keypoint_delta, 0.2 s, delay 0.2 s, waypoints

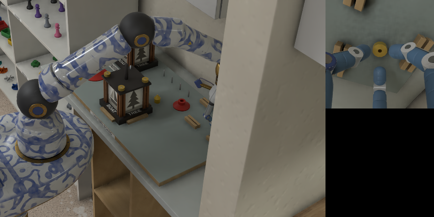R 242 1118 1366, 0 100 0, 89 0 47, 28, tips 0 -22 147, 19 11 146, -19 11 147. Base. Camera 1173, 3 62 79, 100 -5 0

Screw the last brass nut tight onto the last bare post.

R500502500500501500500500500t500501500i500500500m500500500 B500500500
